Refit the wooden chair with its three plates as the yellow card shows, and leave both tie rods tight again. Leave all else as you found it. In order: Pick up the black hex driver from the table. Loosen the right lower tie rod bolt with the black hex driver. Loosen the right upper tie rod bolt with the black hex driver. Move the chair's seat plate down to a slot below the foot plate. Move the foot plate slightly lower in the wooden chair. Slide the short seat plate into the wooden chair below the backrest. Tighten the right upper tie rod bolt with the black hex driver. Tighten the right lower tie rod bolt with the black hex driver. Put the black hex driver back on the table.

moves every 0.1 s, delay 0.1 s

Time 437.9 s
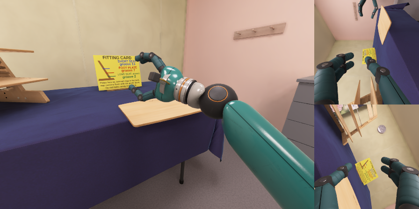C519 R485510348423481561534407513068t500457645i512542647m488542647e563551254 L407507289543501590495600501025t500504652i512462647m488462647e377492163 E474519

R529512511509513501500e522498493
R531516513507515499500e521498493
R533521515505516497500e520497493
R535525515502517496500e518497493
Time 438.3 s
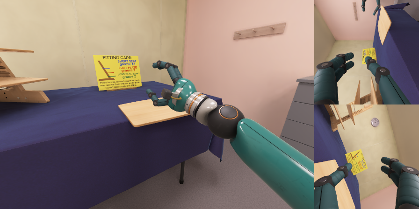C519 R498516354436472572535406494068t500457645i512542647m488542647e573550251 L407507289543501590495600501025t500504652i512462647m488462647e377492163 E474519

R535528515499517494500e517496493
R535531513497516493500e515496493
R534532511496516492500e514496494
R532533509495515491500e514497495
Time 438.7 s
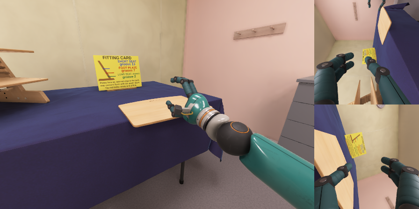C519 R514529360453479586523403489068t500457645i512542647m488542647e580549248 L407507289543501590495600501025t500504652i512462647m488462647e377492163 E474519

R530530507494513491500e513497496
R527528505494511491500e511497496
R523526503494509492500e509496497
R519522502495507493500e508497498
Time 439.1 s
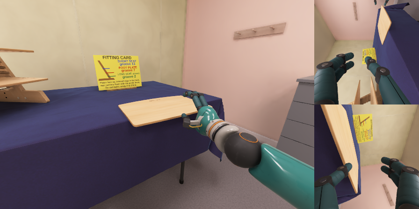C519 R527542363468492594508401494068t500457645i512542647m488542647e586547245 L407507289543501590495600501025t500504652i512462647m488462647e377492163 E474519

R515517501496506495500e506498498
R512514500497504496500e505498499
R507508500498502497500e503499499
hold
